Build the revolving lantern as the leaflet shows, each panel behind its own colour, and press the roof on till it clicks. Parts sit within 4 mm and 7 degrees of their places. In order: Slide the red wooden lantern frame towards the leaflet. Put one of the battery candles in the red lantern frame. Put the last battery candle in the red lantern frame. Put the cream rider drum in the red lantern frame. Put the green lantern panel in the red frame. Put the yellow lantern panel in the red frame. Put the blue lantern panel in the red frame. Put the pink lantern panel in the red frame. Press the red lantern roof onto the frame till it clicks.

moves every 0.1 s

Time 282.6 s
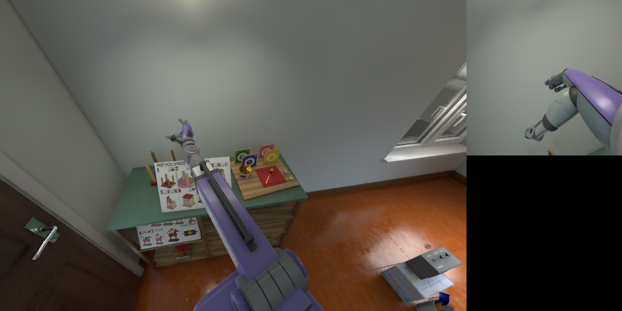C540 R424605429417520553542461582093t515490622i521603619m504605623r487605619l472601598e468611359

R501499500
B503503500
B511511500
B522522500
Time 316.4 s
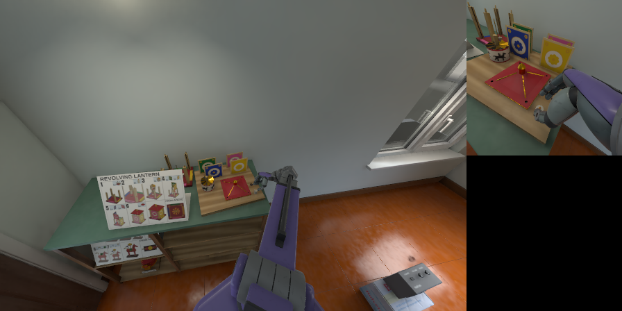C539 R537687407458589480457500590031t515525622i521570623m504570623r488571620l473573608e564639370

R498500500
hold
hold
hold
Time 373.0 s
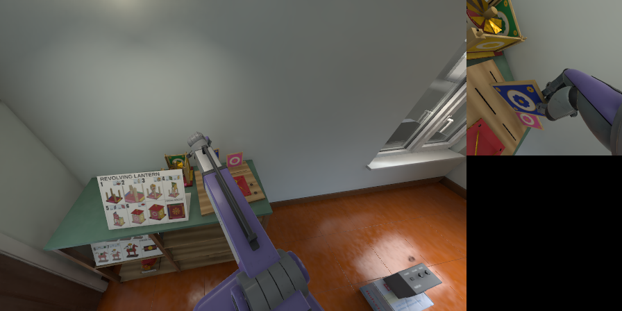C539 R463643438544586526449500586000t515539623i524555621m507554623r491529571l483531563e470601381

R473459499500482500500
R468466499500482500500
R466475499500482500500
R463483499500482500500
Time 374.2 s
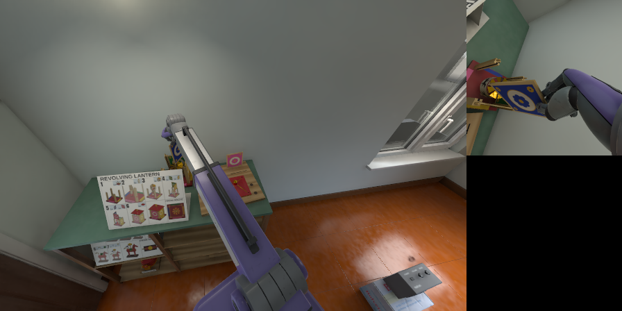C539 R415626437513586550402503521000t515539623i524555621m507554623r491529571l483531563e450585389

R462504500499482501500
R463504499499481501500
R464503500500482500500
R467503500500484500500
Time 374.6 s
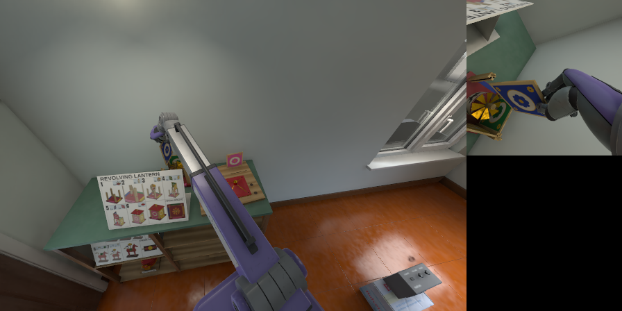C539 R398627437500586551400503494000t515539623i524555621m507554623r491529571l483531563e440586396

R475503500500487501500
R484501500500491501500
R492500499
R496499499499498500500
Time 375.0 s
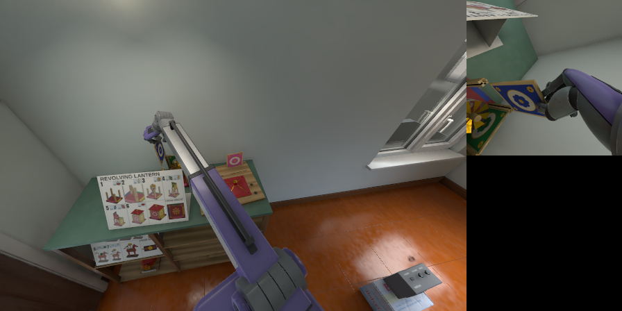C539 R389628437493586551402503481000t515539623i524555621m507554623r491529571l483531563e434587400

hold
R501499500
hold
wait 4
R502498499t501508497r500500498
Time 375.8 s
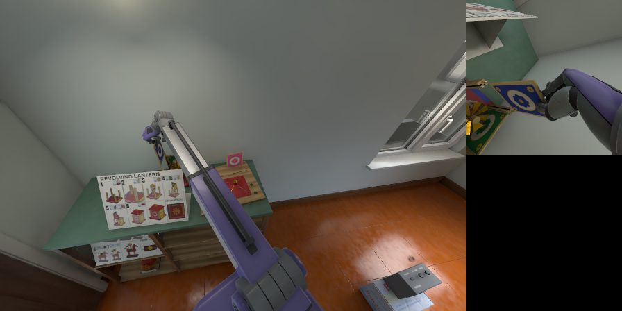C539 R389628437492586550402503480000t515539623i524555621m507554623r491529571l483531563e434587400

hold
hold
hold
R502503500501499500500
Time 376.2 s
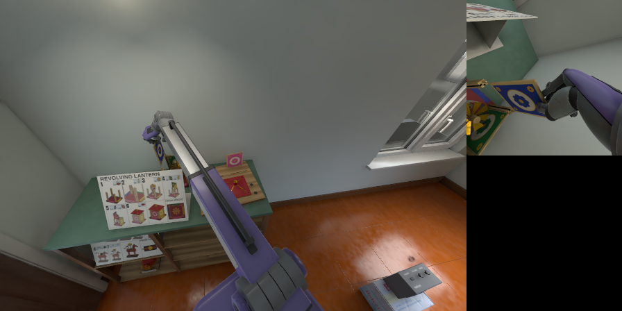C539 R389628436492586550402503480000t516539622i524555621m507554623r492529571l483531563e434587400

R503507500501498500500
R502510499
R502511499
R501511499
